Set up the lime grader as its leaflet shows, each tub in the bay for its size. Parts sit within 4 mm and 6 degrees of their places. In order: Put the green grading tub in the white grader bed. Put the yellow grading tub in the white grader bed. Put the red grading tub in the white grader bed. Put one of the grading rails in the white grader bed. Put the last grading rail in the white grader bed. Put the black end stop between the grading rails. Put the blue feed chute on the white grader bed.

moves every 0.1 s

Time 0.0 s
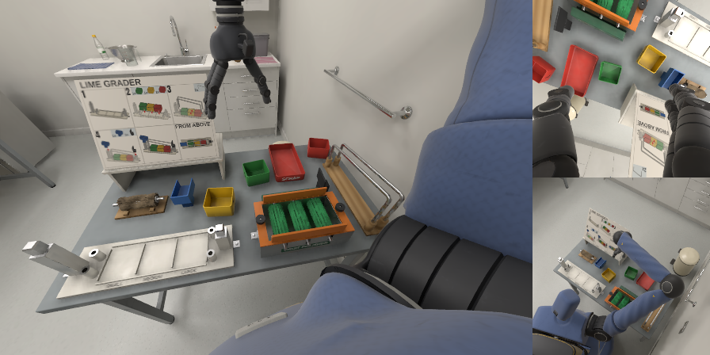C545 R479553380500600499413500451152t500408677i515590678m485590678e585451350 E470544

R500499498
R499497498
R499493499e501496502
R499487499e501489502
R500481498e501483502
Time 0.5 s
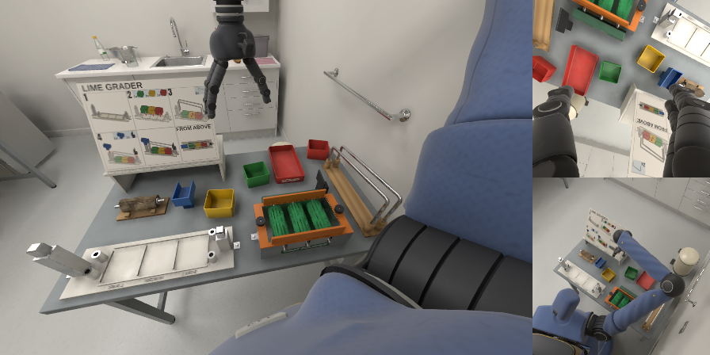C545 R479553380500600499413500451152t500408677i515590678m485590678e585452349 E470544

R500477498e501481501
R500472498e501479500
R499473498e501479500
R499476498e501480501
R499478499e501481502
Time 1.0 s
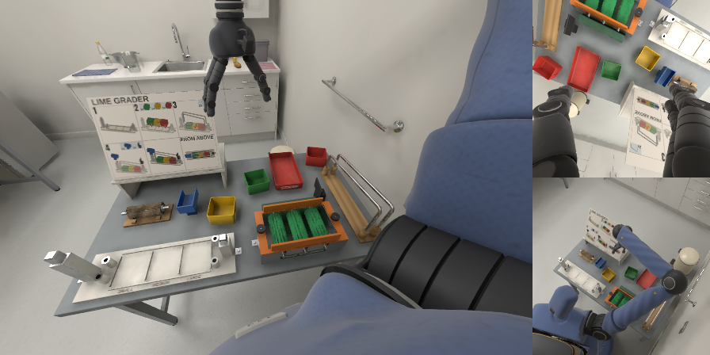C545 R479552380500600499413500451152t500408677i515590678m485590678e585452349 E470544

R500478499e501481502
R500477498e501481502
R500477498e501481502
R499478498e501481502
R499478498e501481502
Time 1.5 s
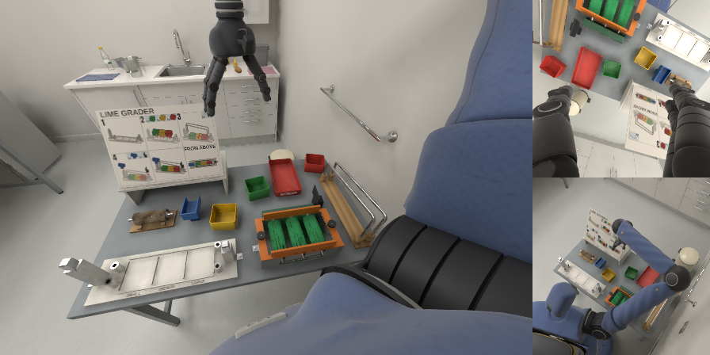C545 R479551380500600499413500451152t500408677i515590678m485590678e585452349 E470544

R499478498e501481502
R500479498e501481502
R500478498e501481501
R500479499e501482502
R499479499e501482502
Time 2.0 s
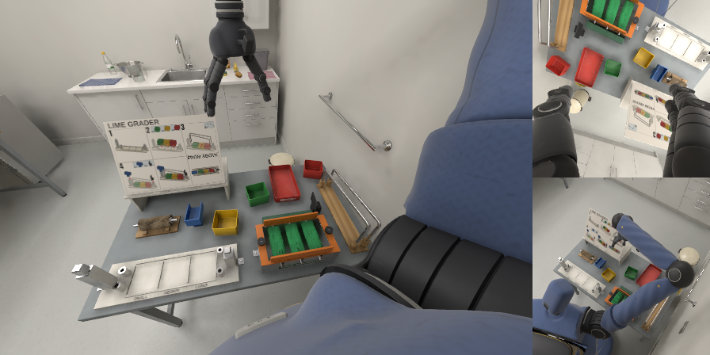C545 R479552380500600499413500451152t500408677i515590678m485590678e585452349 E470544

R499480498e501482502
R499483498e501483503
R500489498e501488504
hold
hold
